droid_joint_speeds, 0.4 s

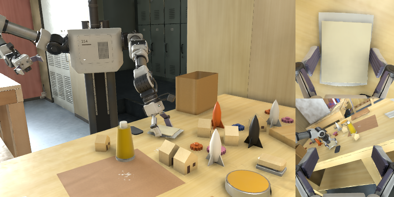R joints 151 58 133 110 -40 11, 534 -272 1067, 78 62 -7, 54 -72 -44, 96. L joints 91 -3 28 -27 -50 69, 801 286 800, 28 34 -90, 77 -64 0, 89. Torso joints 624. Camera 1789 81 1225, -95 13 -27, 15 99 -3

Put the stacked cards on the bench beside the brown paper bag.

[0.01, 0.02, 0.01, 0.00, 0.01, -0.01, 0.00, 0.20, 0.00, 0.28, -0.02, 0.07, 0.04, 0.04, 0.000]
